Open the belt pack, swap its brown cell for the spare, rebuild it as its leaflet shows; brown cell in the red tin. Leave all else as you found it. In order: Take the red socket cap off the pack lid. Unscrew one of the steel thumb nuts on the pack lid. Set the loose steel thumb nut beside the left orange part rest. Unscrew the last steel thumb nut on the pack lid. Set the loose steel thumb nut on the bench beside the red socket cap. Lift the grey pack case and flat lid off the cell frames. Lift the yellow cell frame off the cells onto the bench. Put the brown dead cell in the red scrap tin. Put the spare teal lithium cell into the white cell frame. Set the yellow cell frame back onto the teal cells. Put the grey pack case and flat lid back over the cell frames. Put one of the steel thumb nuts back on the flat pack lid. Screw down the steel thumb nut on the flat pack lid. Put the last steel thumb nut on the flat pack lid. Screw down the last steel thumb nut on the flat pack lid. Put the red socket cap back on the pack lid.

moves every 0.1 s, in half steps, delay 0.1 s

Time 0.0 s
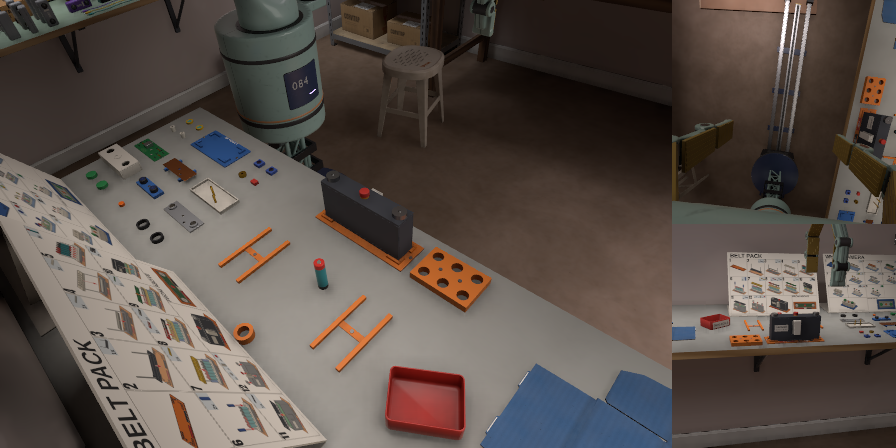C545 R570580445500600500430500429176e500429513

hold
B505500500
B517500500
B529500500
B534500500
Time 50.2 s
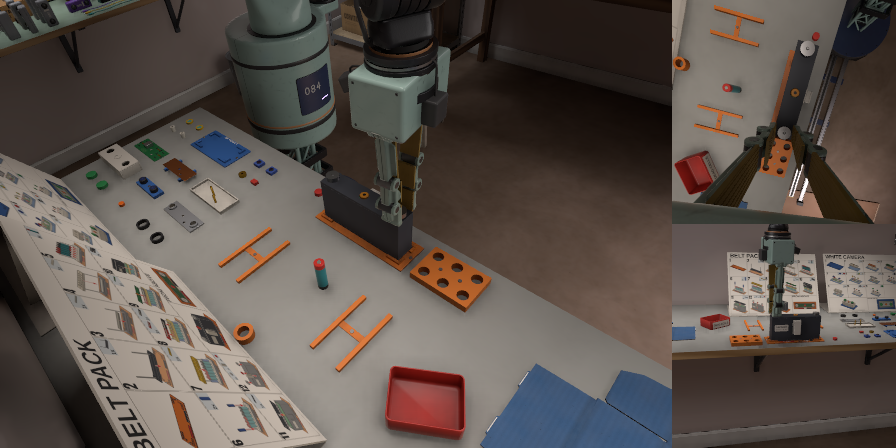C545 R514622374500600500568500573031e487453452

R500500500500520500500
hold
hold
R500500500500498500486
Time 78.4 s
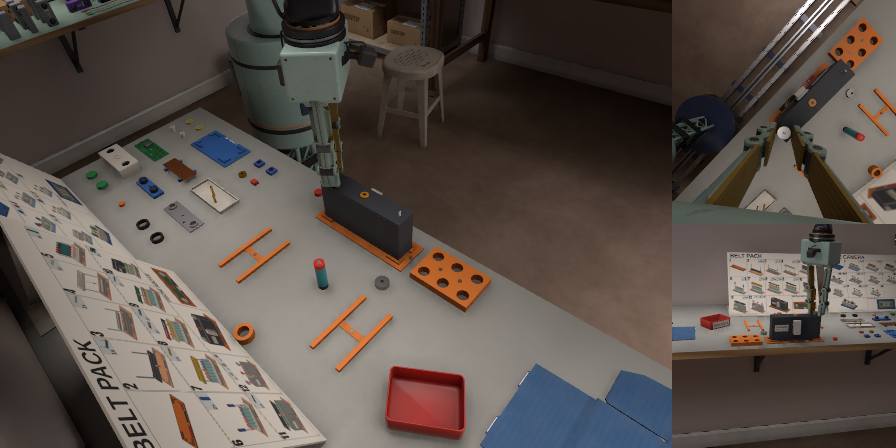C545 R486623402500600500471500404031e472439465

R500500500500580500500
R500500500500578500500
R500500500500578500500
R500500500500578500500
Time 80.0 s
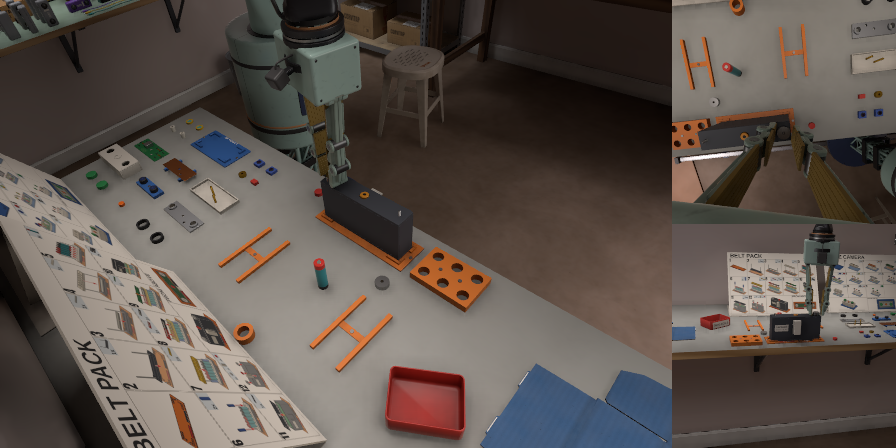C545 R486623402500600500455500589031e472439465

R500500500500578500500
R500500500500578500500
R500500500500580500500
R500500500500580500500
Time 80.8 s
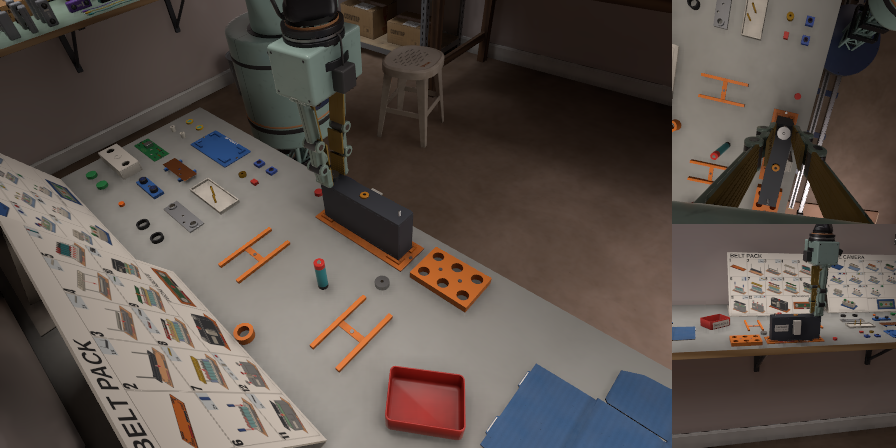C545 R486623402500600500569500573031e472439465

R500500500500518500500
hold
R500500500500500500500
R500500500500500500486
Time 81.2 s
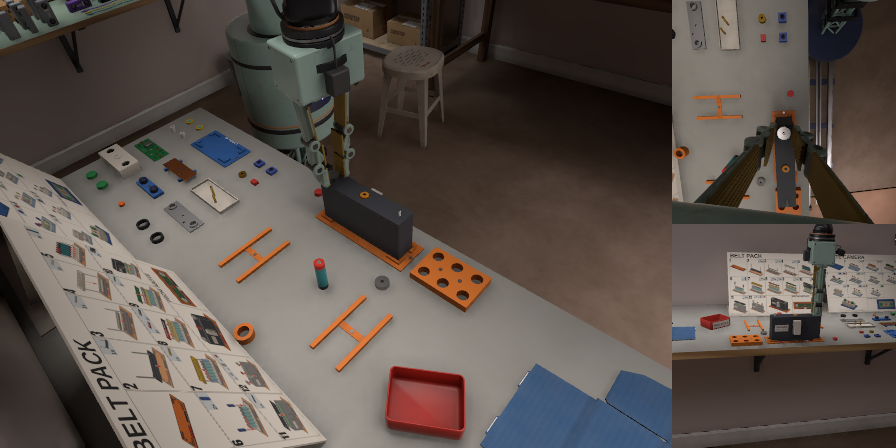C545 R486623402500600500581500558031e472439465

hold
R502498500
hold
hold
hold
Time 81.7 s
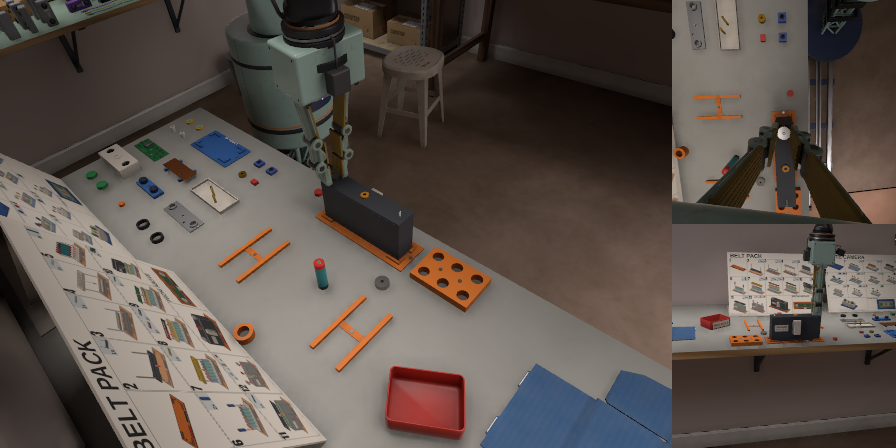C545 R486623402500600500581500558022e472439465

R500498498500500500493
R500498498500500500504
hold
hold
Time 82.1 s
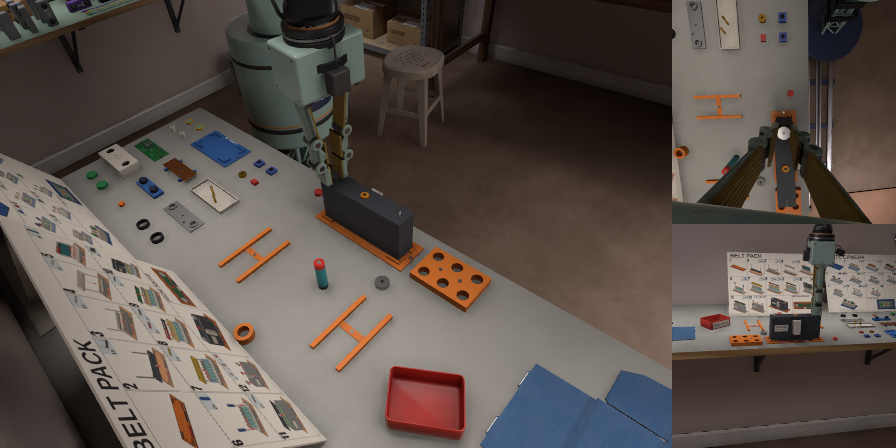C545 R486623402500600500581500558022e472439464

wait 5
R500496500
hold
hold
hold
R500498500500466500500
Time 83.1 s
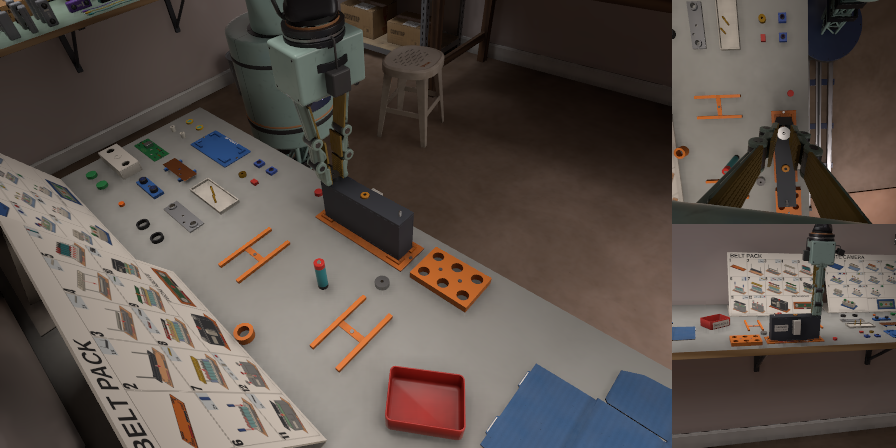C545 R486623402500600500581500558022e472439465

R500498500500432500500
R500498500500420500500
R500498500500420500500
R500498500500422500500
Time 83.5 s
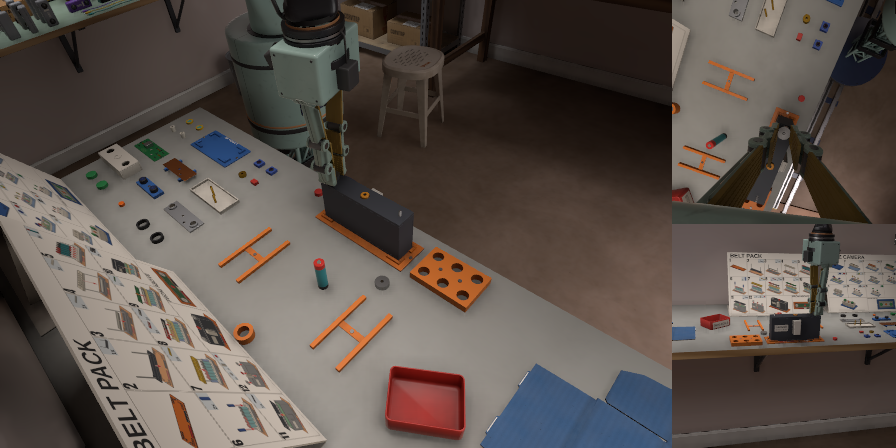C545 R486623402500600500544500590022e472439464

R500498500500422500500
R500498500500420500500
R500498500500420500500
R500496502500422500500
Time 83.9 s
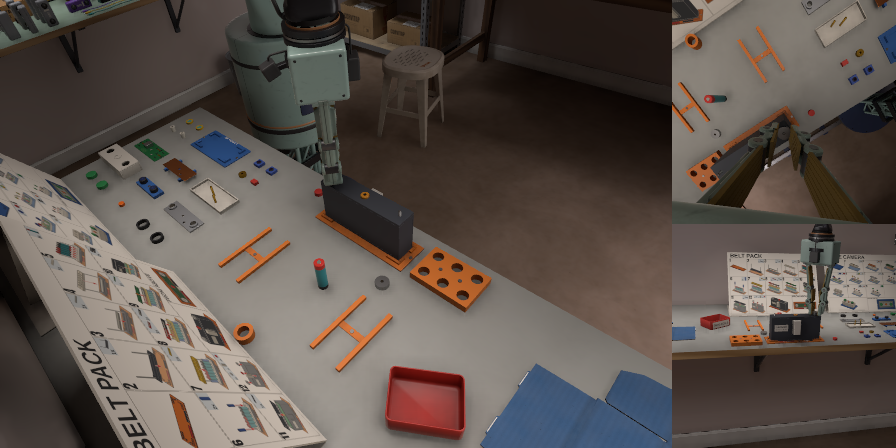C545 R486623402500600500476500597022e472439464

R500496502500422500500
R500498500500420500500
R500498500500420500500
R500498500500422500500
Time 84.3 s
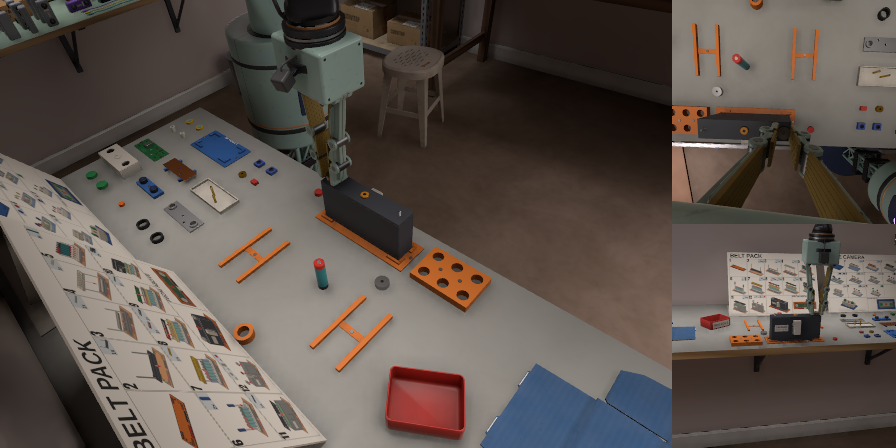C545 R486623402500600500430500571022e472439465

R500498500500422500500
R500496500500420500500
R500496500500420500500
R500498500500422500500
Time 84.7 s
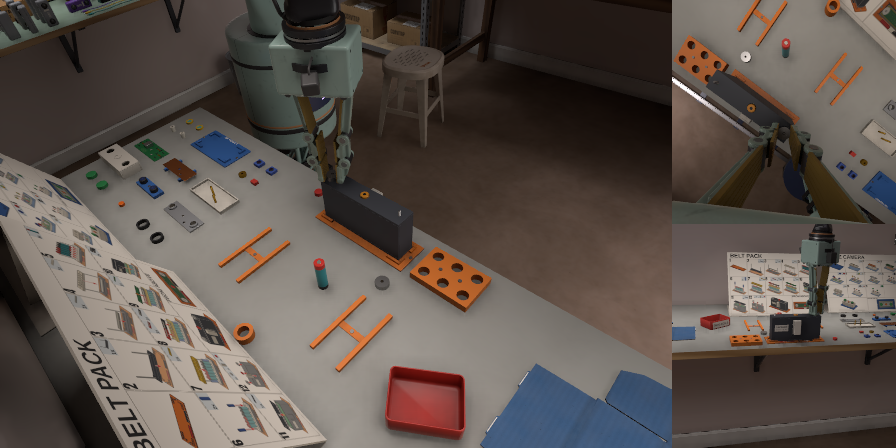C545 R486623402500600500401500511022e472439465

R498498500500422500500
R498498500500420500500
R500498500500420500500
R500498500500422500500
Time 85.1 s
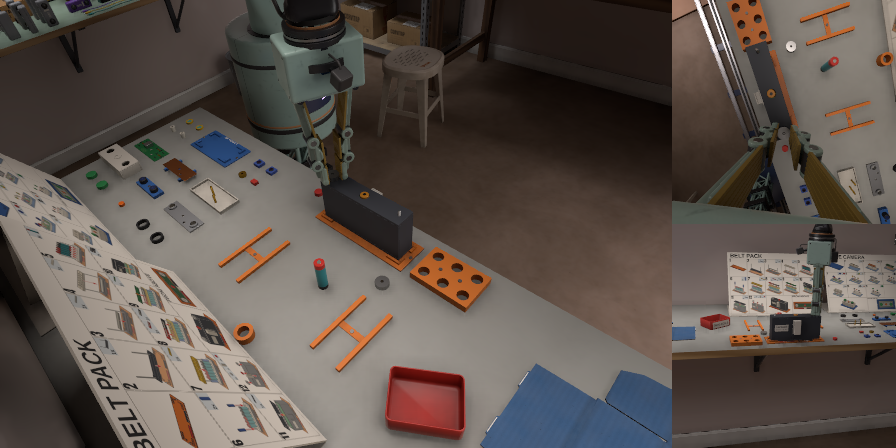C545 R486623402500600500409500458022e472439465

R500498500500422500500
R498498500500420500500
R498498500500420500500
R500498500500420500500
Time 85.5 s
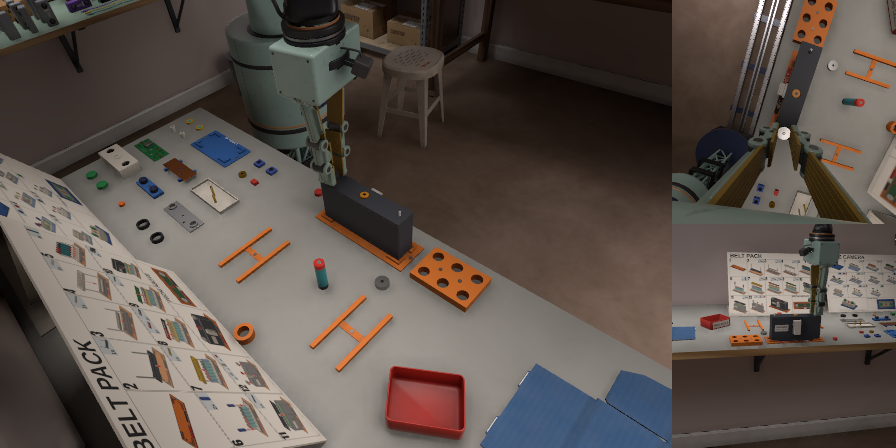C545 R486623402500600500457500410022e472439465

R500498500500422500500
R500498500500422500500
R498498500500420500500
R498498500500420500500
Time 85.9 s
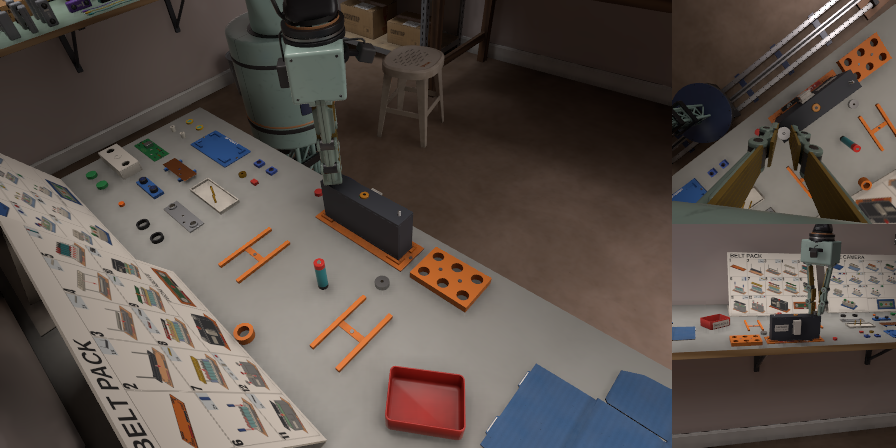C545 R486623402500600500509500400022e472439465

R500498500500422502500
R500498500500422502500
R500498500500420500500
R500498500500420500500
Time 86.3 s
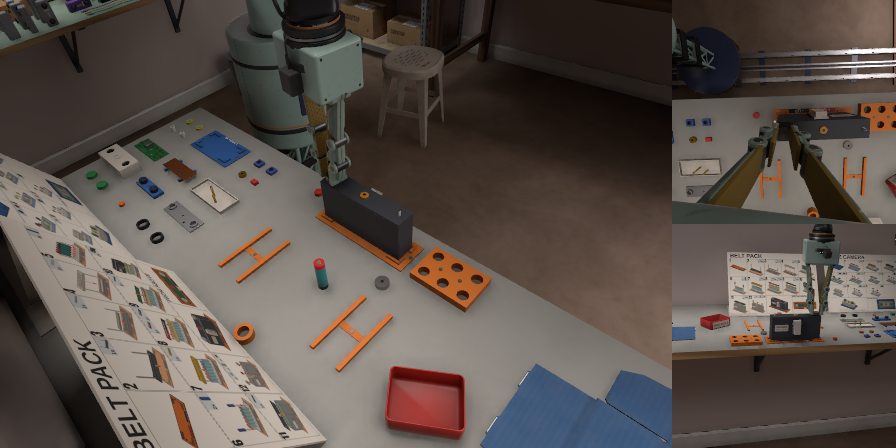C545 R486623402500600500565500424022e472439465

R500498500500422500500
R500498500500424500500
R500498500500440500500
R500498500500462500510
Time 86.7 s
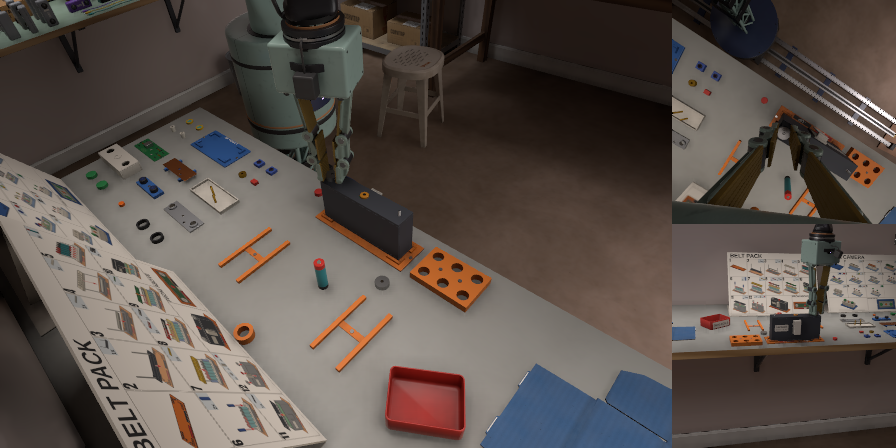C545 R486622402500600500596500472022e472439465

R500498500500482500509
hold
hold
R500500500500504500500
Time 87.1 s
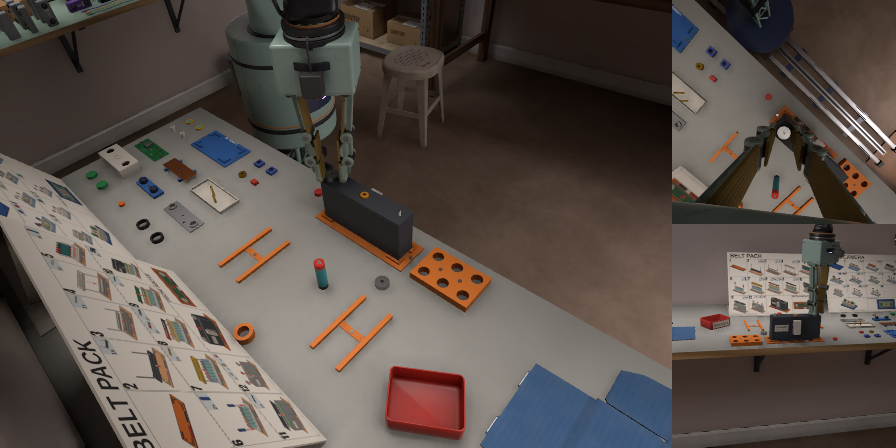C545 R486622402500600500599500484031e472439465

R500500500500532500500
R500500500500564500500
R500500500500578500500
R500500500500580500500
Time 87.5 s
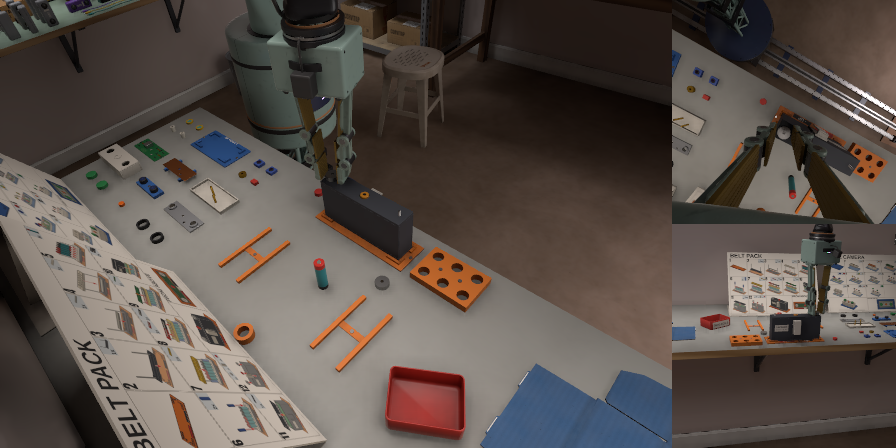C545 R486622402500600500585500447031e472439465

R500500500500578500500
R500500500500578500500
R500500500500580500500
R500500500500580500500
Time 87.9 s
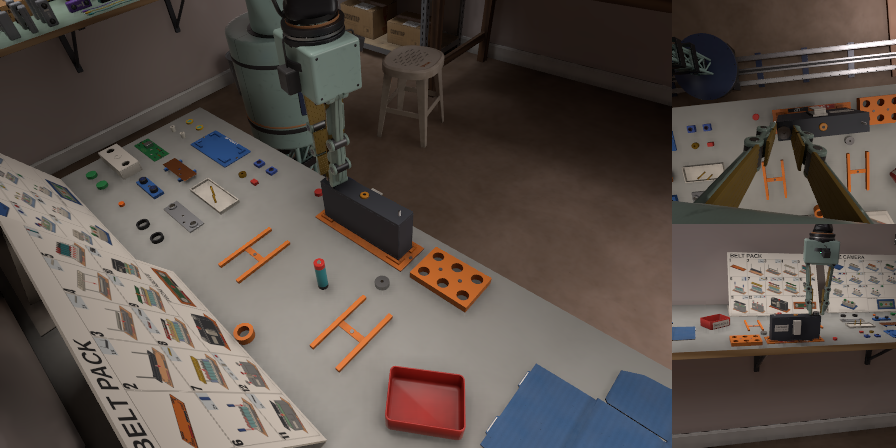C545 R486622402500600500546500411031e472439465

R500500500500578500500
R500500500500578500500
R500500500500580500500
R500500500500580500500
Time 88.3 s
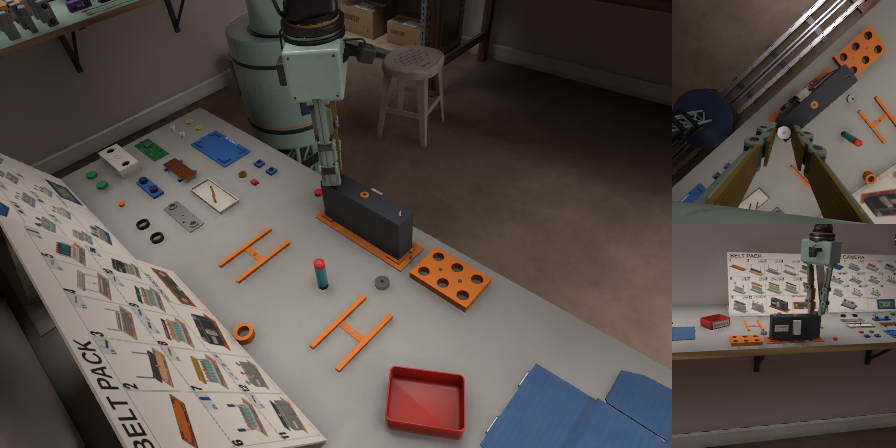C545 R486622402500600500478500402031e472439465

R500500500500578500500
R500500500500578500500
R500500500500578500500
R500500500500580500500
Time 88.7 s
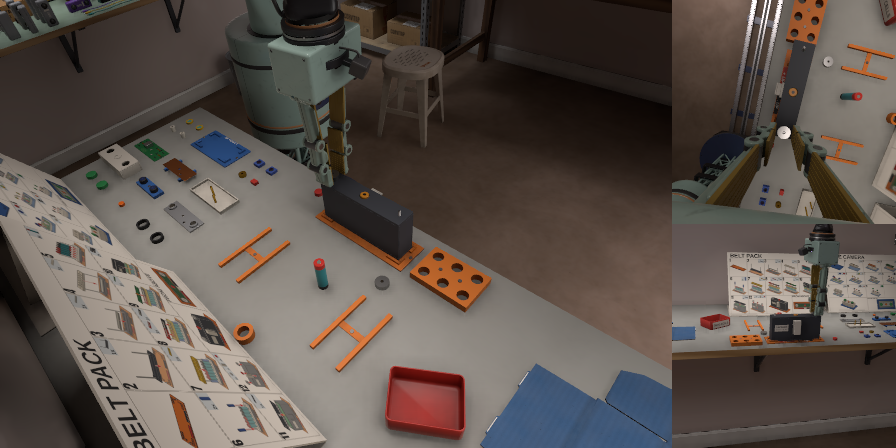C545 R486622402500600500431500427031e472439465

R500500500500580500500
R500500500500578500500
R500500500500578500500
R500500500500578500500
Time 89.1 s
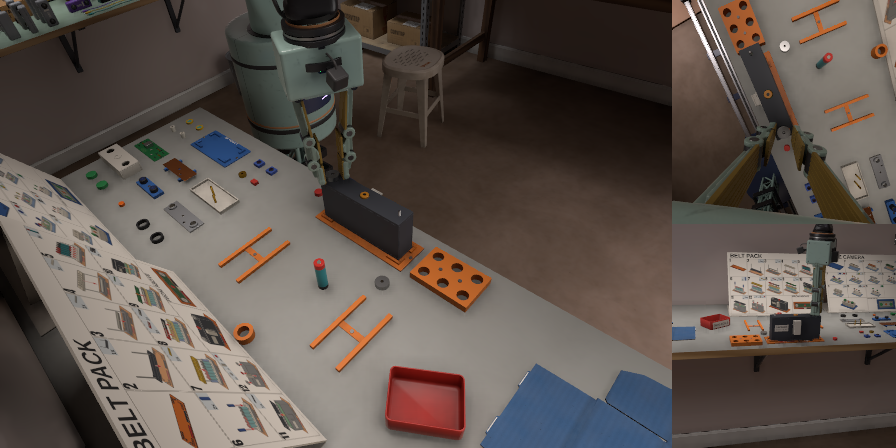C545 R486622402500600500402500480031e472439465

R500500500500580500500
R500500500500580500500
R500500500500578500500
R500500500500578500500
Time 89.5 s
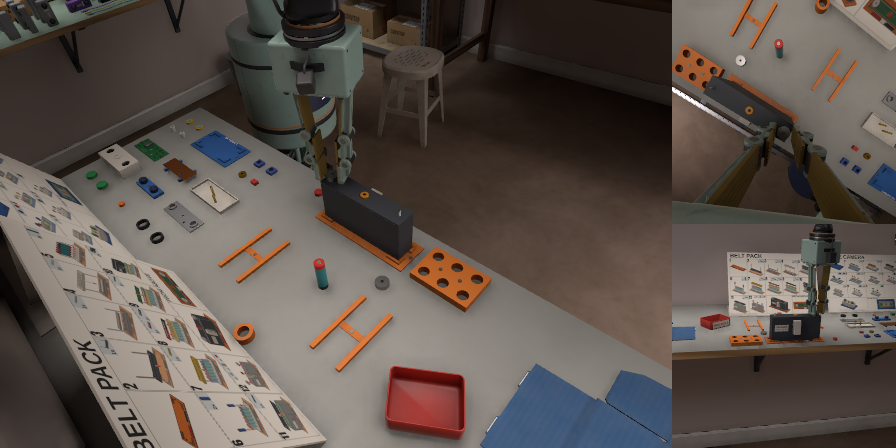C545 R486622402500600500409500540031e472439465

R500500500500580500500
R500500500500580500500
R500500500500578500500
R500500500500578500500
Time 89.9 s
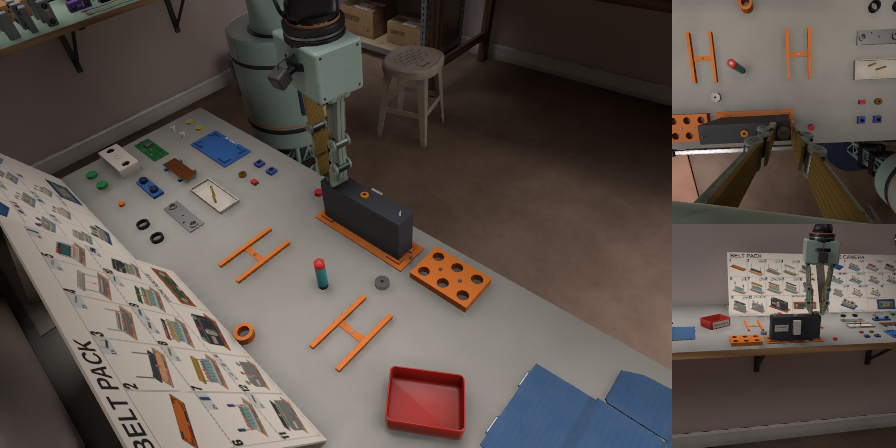C545 R486622402500600500455500589031e472439465

R500500500500578500500
R500500500500580500500
R500500500500580500500
R500500500500578500500
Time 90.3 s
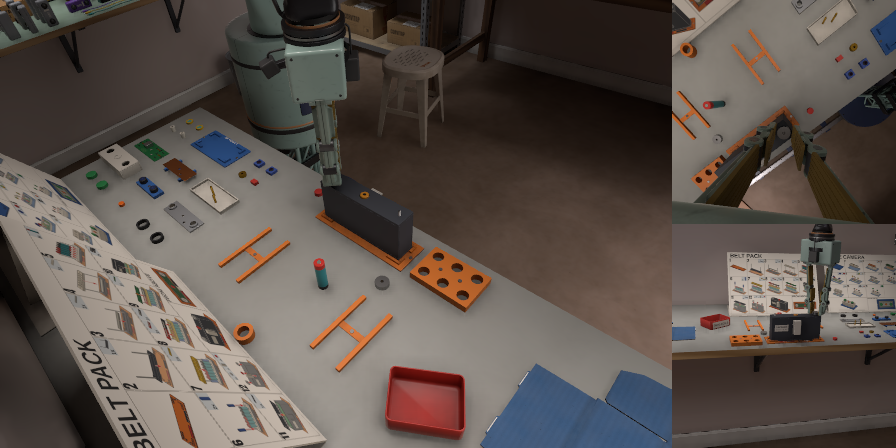C545 R486622402500600500508500600031e472439465

R500500500500578500500
R500500500500580500500
R500500500498578500500
R500500500498560500500
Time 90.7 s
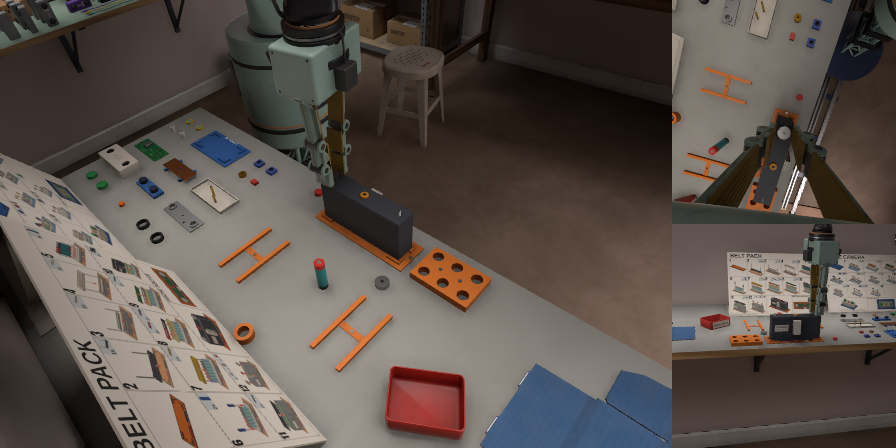C545 R486622402500600500569500572031e472439465

R502500500500538500500
R500500500500520500500
R500500500
hold
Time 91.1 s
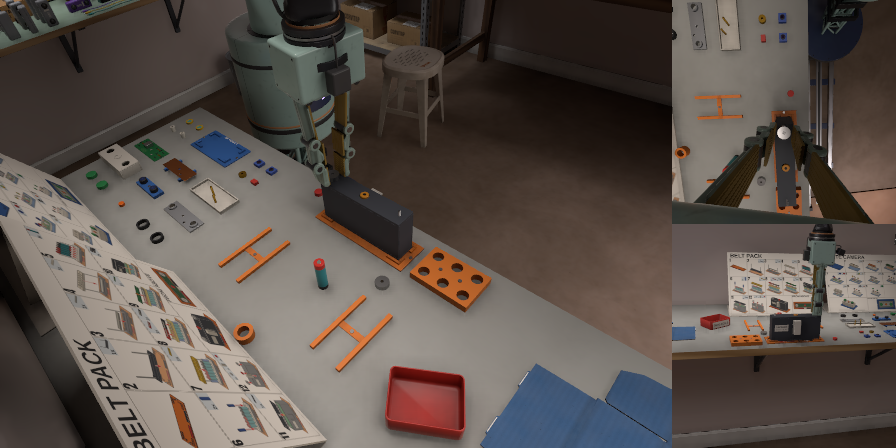C545 R486622402500600500582500558031e472439465

R500500498500498500486
R500500500
R500498500
hold
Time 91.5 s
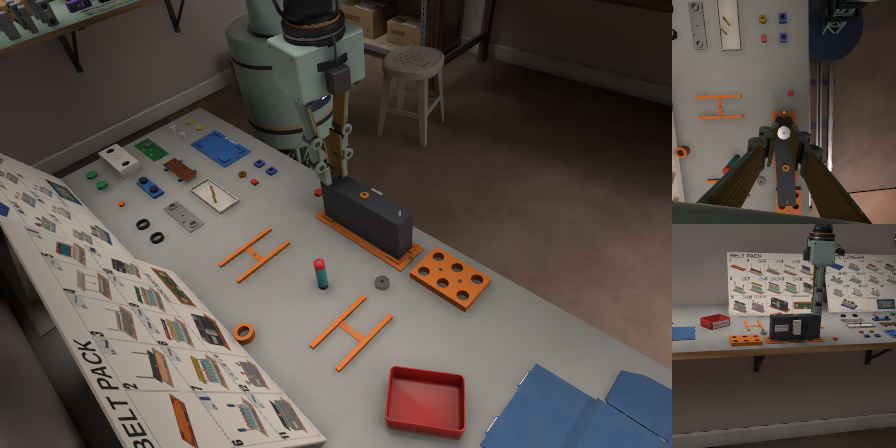C545 R486622402500600500581500558022e472439465

hold
R500498500500500500493
R500498500500500500504
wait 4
R500498500500466500500
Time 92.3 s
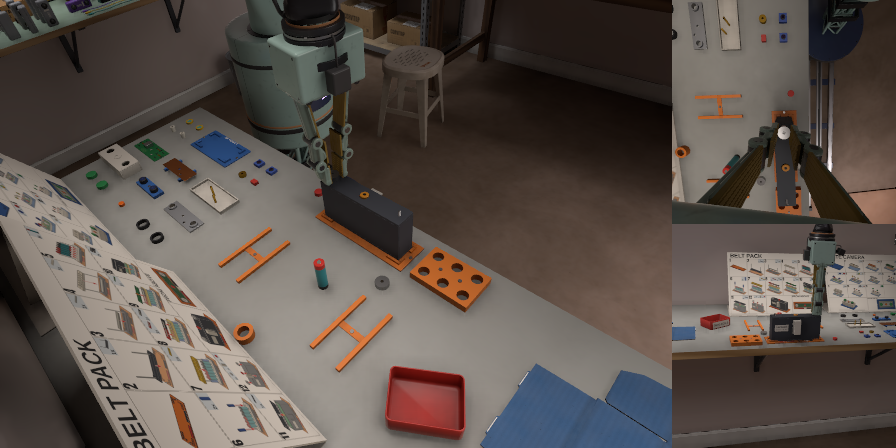C545 R486622402500600500581500558022e472439465

R500498500500432500500
R500498500500422500500
R500498500500422500500
R500498500500420500500
